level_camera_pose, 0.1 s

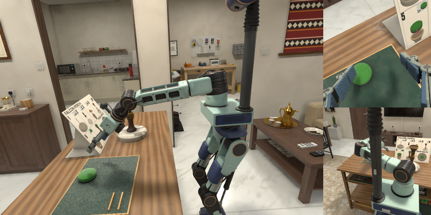R -321 382 722, -65 74 17, 24 -1 97, 103. Camera 525, -2 30 95, 100 6 0
R420595430435574517524499597103

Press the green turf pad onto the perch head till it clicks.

R418600425429570506508499600103
